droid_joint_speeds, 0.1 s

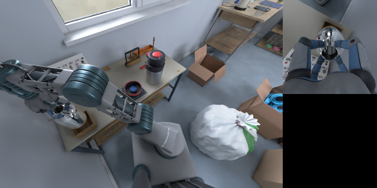R joints -54 -20 27 71 2 82 -28, 286 555 291, 0 0 -100, -18 98 0, 50, tips 0 -35 156, 35 0 157, 0 34 157, -35 0 157. Torso joints 590. Base. Camera 9 154 788, 53 -8 -84, -14 -99 0

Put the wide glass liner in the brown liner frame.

[0.04, -0.06, -0.01, 0.24, -0.03, -0.24, 0.05, 0.78, 0.000, 0.000, 0.000, 0.000, 0.000, 0.000, 0.000, 0.000, 0.000, 0.000, 0.000, 0.000, 0.000, 0.000, 0.000, 0.00]
